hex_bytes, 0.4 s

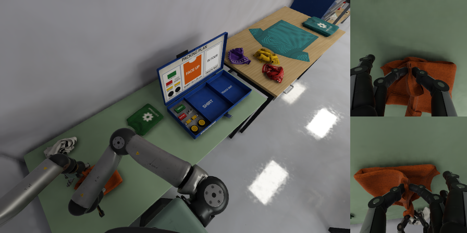R -401 968 84, -28 94 21, -74 -7 -66, 2, tips 0 -13 144, 23 78 145, 0 7 145, -23 77 145. L -517 966 206, -17 98 9, 75 7 66, 4, tips 0 14 144, 23 -77 146, 0 -7 145, -23 -88 141. Base. Camera 1053, 2 85 52, 100 -3 0

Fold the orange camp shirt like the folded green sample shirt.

8228608637EF800806FF88008008008008008008008008008008008007EF79E85B800800800FFF800800800800800800800800800800800800800800800
